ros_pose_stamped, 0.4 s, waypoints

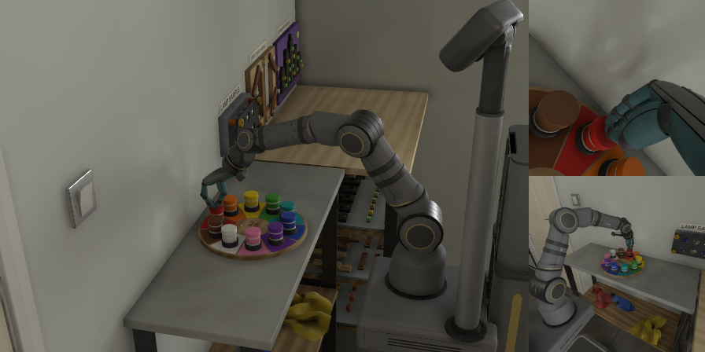R 597 -82 69, 1 1 -100, 100 3 1, 0, tips 13 37 101, 18 45 102, 4 48 103. Base. Camera -4 1459 952, 26 -86 -44, -96 -27 -4
pose: {position: {x: 0.5966, y: -0.0821, z: 0.0688}, orientation: {x: 0.697, y: 0.717, z: 0.005, w: 0.000}}
gripper: {position: 0.0000}
thumb: {thumb_x: 0.0133, thumb_y: 0.0369, thumb_z: 0.1008}
index: {index_x: 0.0176, index_y: 0.0447, index_z: 0.1024}
middle: {middle_x: 0.0037, middle_y: 0.0481, middle_z: 0.1025}
base: {forward: 0.0000, left: 0.0000, turn_left: 0.000}

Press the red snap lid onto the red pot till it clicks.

pose: {position: {x: 0.5946, y: -0.0823, z: 0.0503}, orientation: {x: 0.697, y: 0.717, z: 0.000, w: 0.002}}
gripper: {position: 0.0255}
thumb: {thumb_x: 0.0122, thumb_y: 0.0183, thumb_z: 0.1062}
index: {index_x: 0.0175, index_y: 0.0597, index_z: 0.1067}
middle: {middle_x: 0.0027, middle_y: 0.0561, middle_z: 0.1071}
base: {forward: 0.0005, left: -0.0008, turn_left: 0.001}
